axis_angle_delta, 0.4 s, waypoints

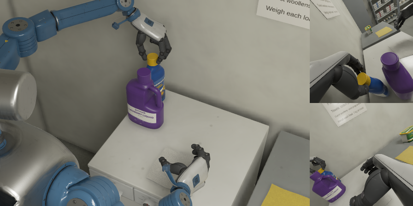R 548 -281 1045, 57 71 -41, 78 -63 0, 108, tips 21 2 177, 30 131 178, 5 131 178, -17 131 172, -39 132 153. L 924 30 1111, -3 -4 -100, -24 97 -4, 42, tips 21 -31 177, 34 -93 179, 9 -95 178, -14 -61 79, -31 -59 72. Camera -392 -708 2354, 61 34 -71, 47 -88 -2

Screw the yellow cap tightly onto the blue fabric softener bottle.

right position: 0.0 0.0 0.0; gripper: 10.8; thumb: 0.0 0.0 0.0; index: 0.0 0.0 0.0; middle: 0.0 0.0 0.0; ring: 0.0 0.0 0.0; little: 0.0 0.2 0.0
left position: 0.0 0.1 -0.1; gripper: 4.5; thumb: 0.0 0.2 0.0; index: -0.1 -0.2 0.0; middle: 0.0 -0.2 0.0; ring: -0.1 0.0 0.0; little: 0.1 0.0 0.1
